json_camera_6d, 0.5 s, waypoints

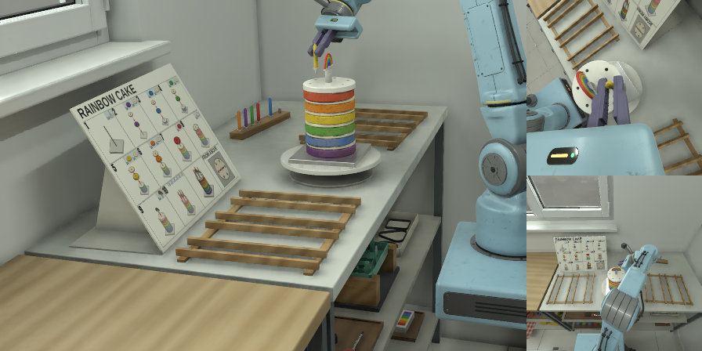R 113 -275 1742, -50 81 -31, -71 -18 68, 8. Base. Camera 570, -5 -95 -31
{"arm": {"position": [0.113, -0.275, 1.742], "rotation": [-0.494, -0.554, -0.670, -0.715, -0.181, 0.676], "gripper": 0.008}, "base": [0.000, 0.000, 0.000]}

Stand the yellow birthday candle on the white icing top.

{"arm": {"position": [0.113, -0.259, 1.747], "rotation": [-0.494, -0.554, -0.670, -0.714, -0.180, 0.676], "gripper": 0.005}, "base": [0.000, 0.000, 0.000]}
